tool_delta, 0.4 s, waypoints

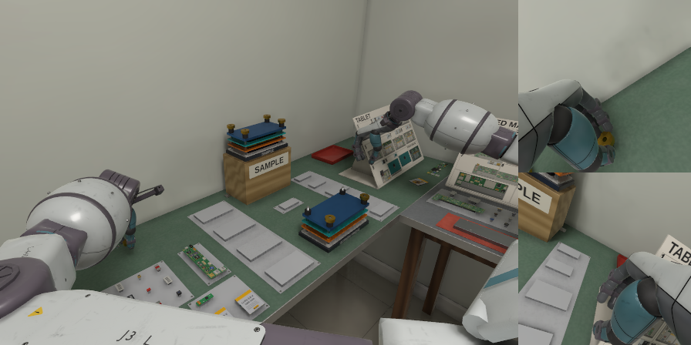R 400 483 1096, 1 100 -1, -52 1 85, 29, tips 21 33 153, 34 83 154, 9 83 154. L -401 563 729, 0 100 1, 66 1 -75, 20, tips 21 -38 153, 33 -79 155, 9 -77 154. Base. Camera 1466, -1 44 90, 100 3 0

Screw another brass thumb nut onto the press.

R499500501500500500499t500500500 L630562472499500510485t502486496i499510497m500506498 B500500500
